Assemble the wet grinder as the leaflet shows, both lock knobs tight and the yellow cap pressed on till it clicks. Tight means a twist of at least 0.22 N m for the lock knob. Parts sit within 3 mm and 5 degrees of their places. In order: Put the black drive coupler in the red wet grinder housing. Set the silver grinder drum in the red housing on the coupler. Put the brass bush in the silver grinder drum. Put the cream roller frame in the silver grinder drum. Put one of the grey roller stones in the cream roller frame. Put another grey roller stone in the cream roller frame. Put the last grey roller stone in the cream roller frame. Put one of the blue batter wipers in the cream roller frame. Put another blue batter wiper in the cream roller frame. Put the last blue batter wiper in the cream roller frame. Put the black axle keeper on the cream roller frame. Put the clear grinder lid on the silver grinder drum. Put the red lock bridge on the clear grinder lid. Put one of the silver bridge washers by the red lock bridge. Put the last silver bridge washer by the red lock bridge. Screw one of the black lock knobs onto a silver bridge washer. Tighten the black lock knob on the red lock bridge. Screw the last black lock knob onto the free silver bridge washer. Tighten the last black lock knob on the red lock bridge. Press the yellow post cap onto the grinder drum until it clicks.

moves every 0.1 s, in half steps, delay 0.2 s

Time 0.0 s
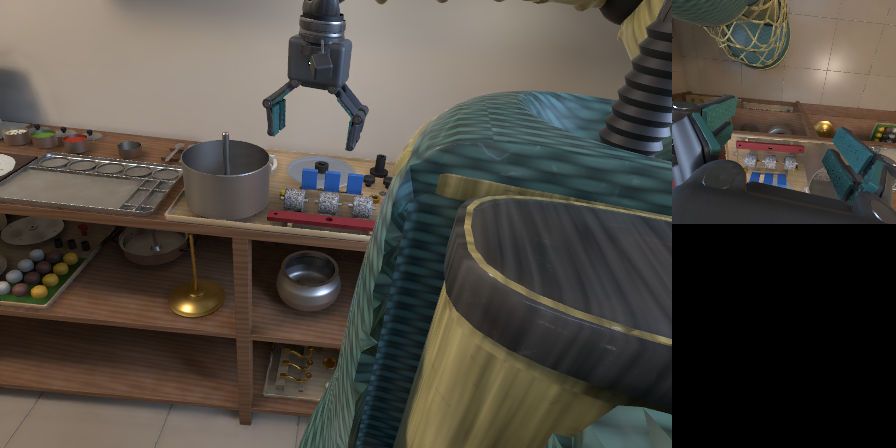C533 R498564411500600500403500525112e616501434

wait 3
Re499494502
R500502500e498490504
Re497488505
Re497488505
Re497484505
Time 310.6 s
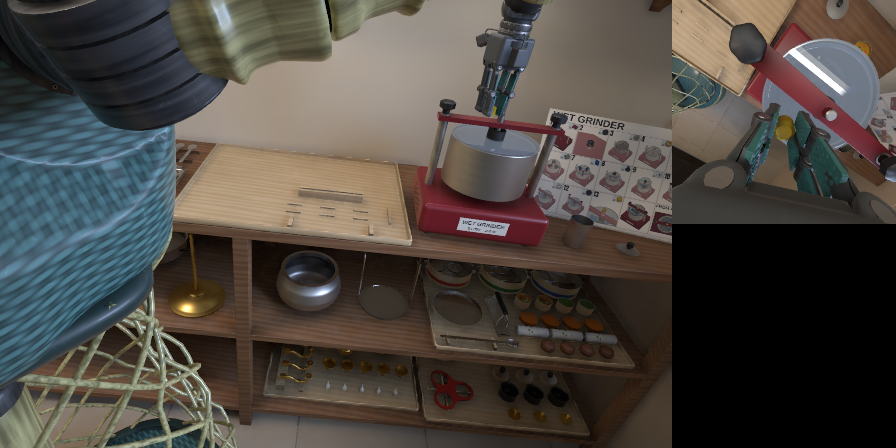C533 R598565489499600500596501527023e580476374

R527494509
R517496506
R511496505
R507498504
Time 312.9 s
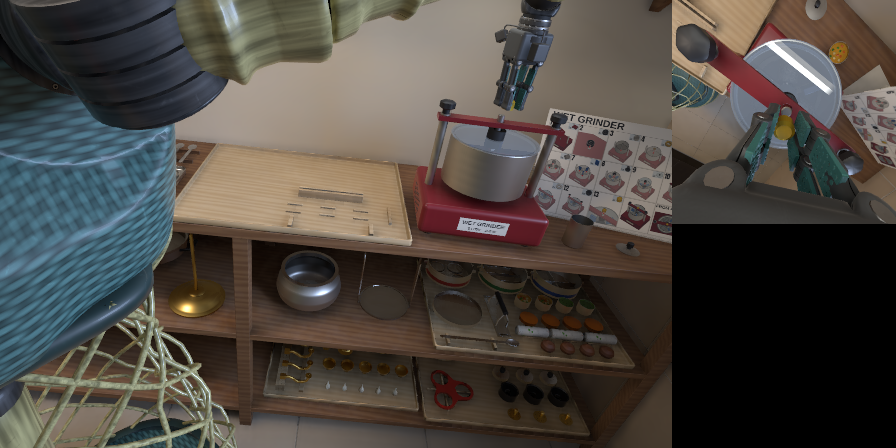C533 R609563497500600500596500528022e579479383

R499520502
R499516502
R499516502
R498516499
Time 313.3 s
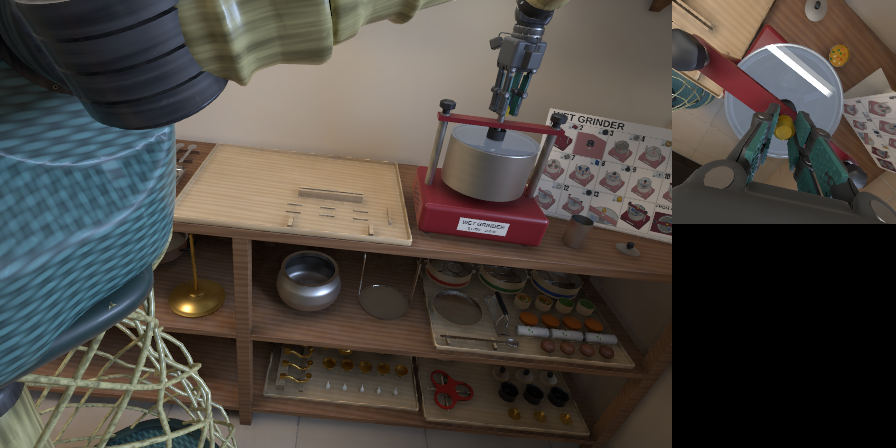C533 R609568499500600500596500528022e579481386

R498512499
R498510499
R498512499
R498514499
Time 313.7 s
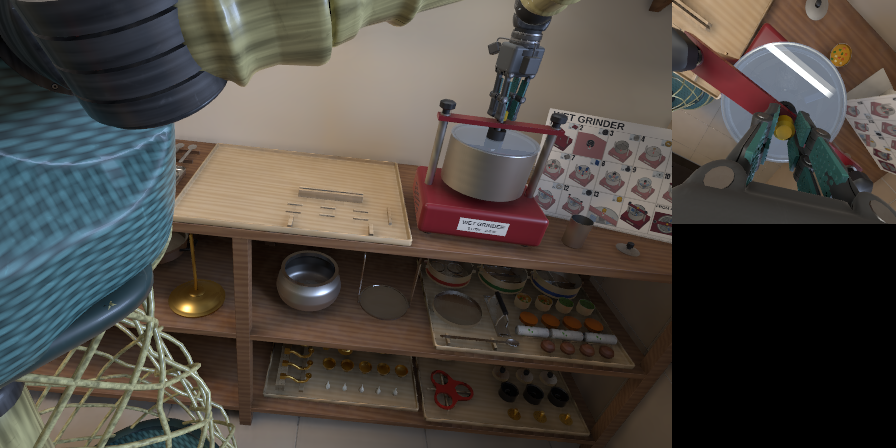C533 R609570499501600501596499528022e579483386

R497512501
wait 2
R497508501
R498504499
R498500499
R497498501
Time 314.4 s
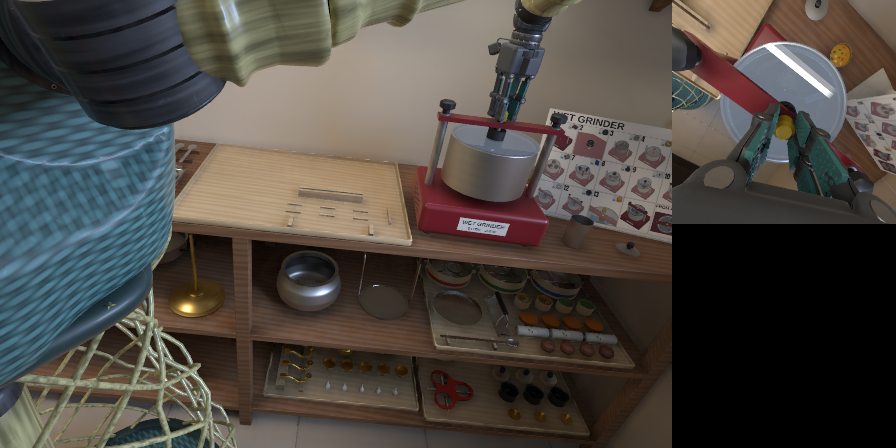C533 R609570499500600501596499528022e579483386

R497496501
R497494501
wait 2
R498494499498500499517
hold
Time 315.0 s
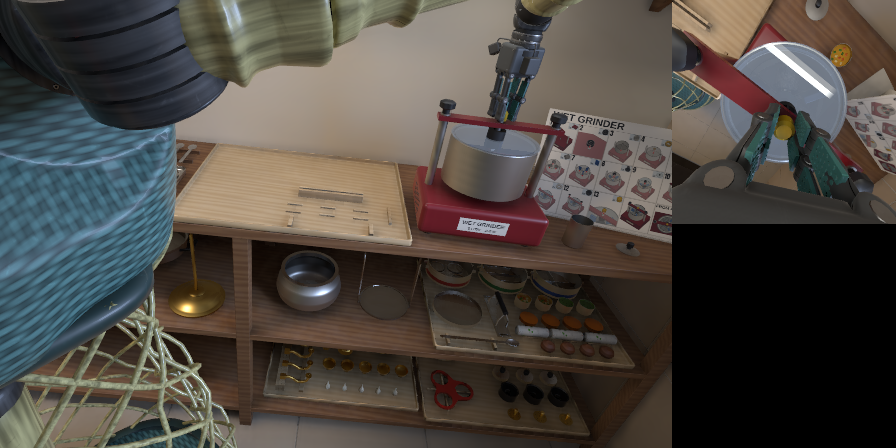C533 R609570499500600501596500528022e579483386

hold
hold
R499492502
R499476502
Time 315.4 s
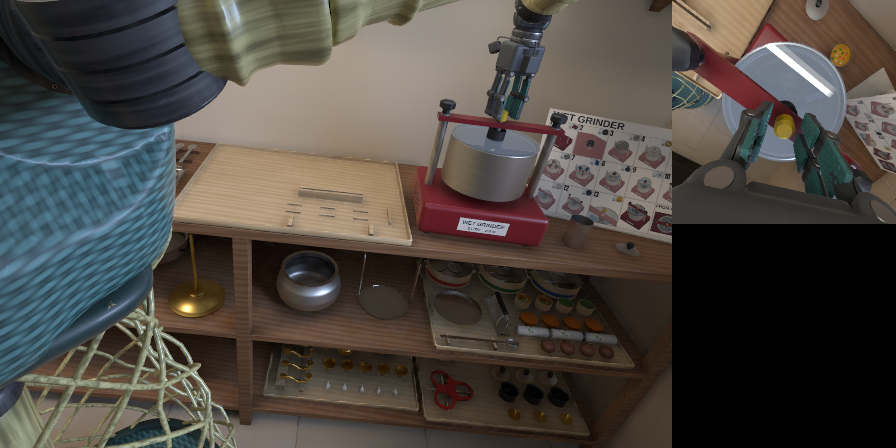C533 R608569499500600500596500528040e579483386

R498452495500500500503
R496432485
R494428462500500500512
R493442432
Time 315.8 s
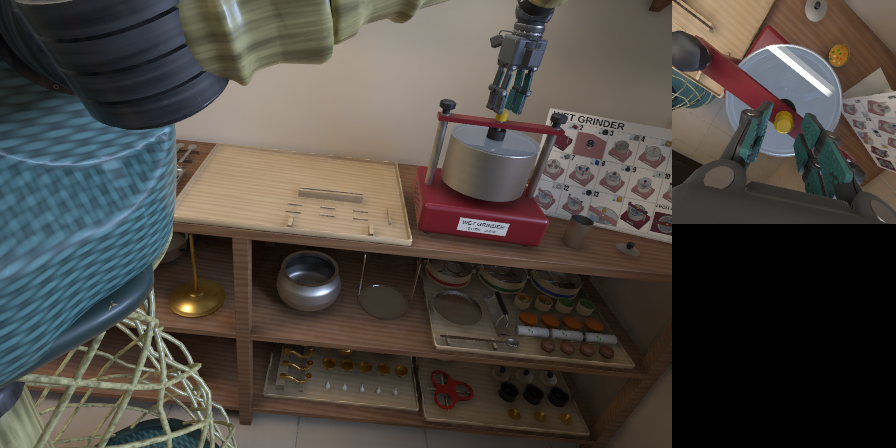C533 R609564498500600500596500528043e578480385

R492458412500500500513
R489472403
R489480412499500502509
R490484429
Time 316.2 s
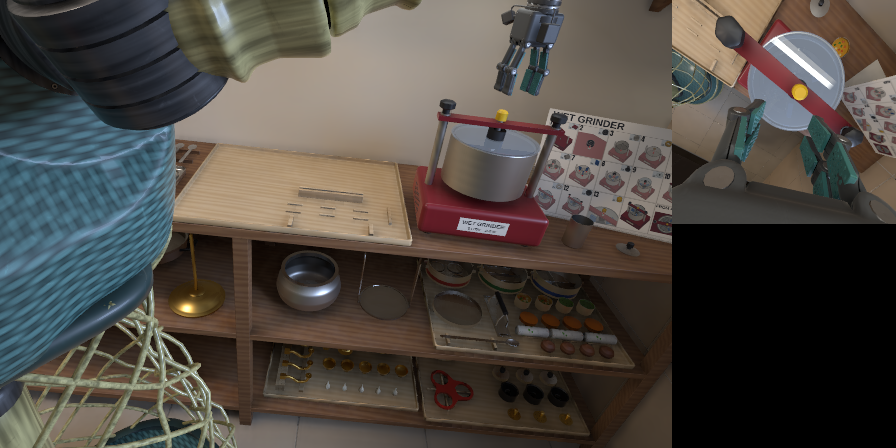C533 R607552485501600500596499528065e580473370

R491488446497502501506
R493492459
R496494471
R498494481
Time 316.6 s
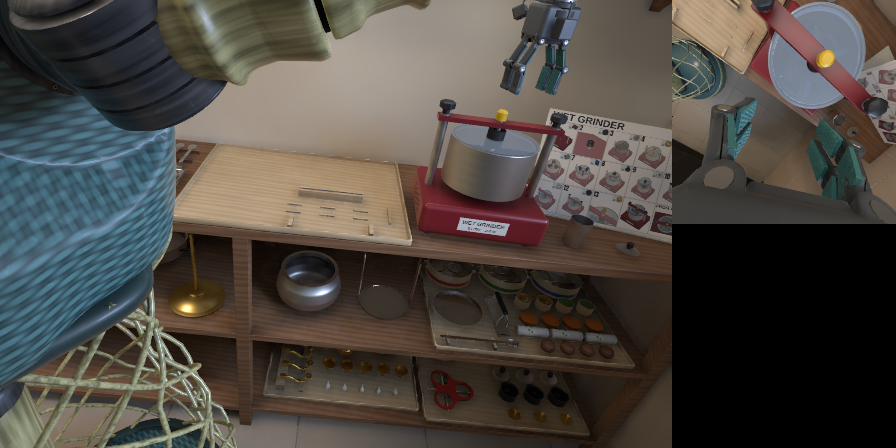C533 R605548469501600500596499528080e582470353

R499496488
R497498492
hold
hold
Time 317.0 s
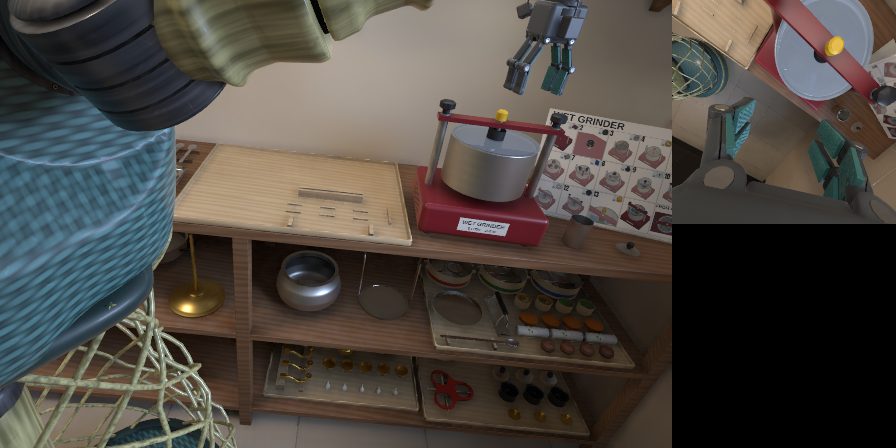C533 R605547464500600500596500527080e582470348

hold
hold
hold
R497498501
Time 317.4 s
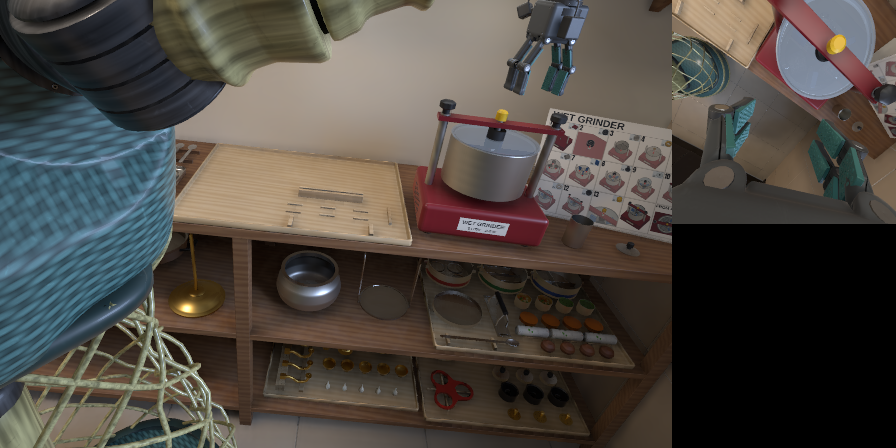C533 R605547464500600500596500527080e582470348

hold
hold
hold
hold
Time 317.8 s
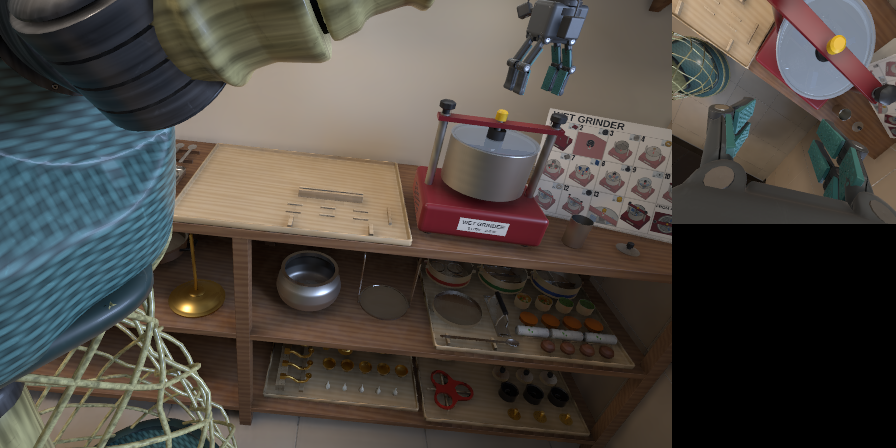C533 R605547464500600500596500527080e582470348

hold
hold
hold
hold
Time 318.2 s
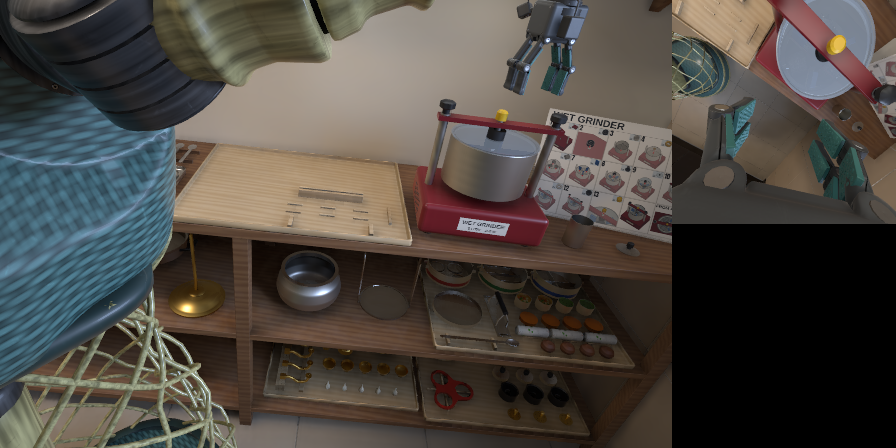C533 R605547464500600500596500527080e582470348

done
